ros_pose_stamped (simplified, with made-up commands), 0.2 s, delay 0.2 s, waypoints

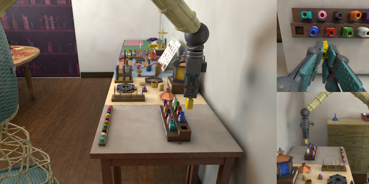R 873 -260 169, 0 0 -100, 55 83 0, 10. Camera 430 -912 494, 29 87 -39, 95 -32 0
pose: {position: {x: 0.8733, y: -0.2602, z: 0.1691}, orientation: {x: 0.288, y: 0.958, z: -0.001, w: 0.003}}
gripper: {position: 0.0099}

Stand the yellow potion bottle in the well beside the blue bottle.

pose: {position: {x: 0.8533, y: -0.2897, z: 0.1809}, orientation: {x: 0.100, y: 0.995, z: 0.000, w: -0.002}}
gripper: {position: 0.0001}
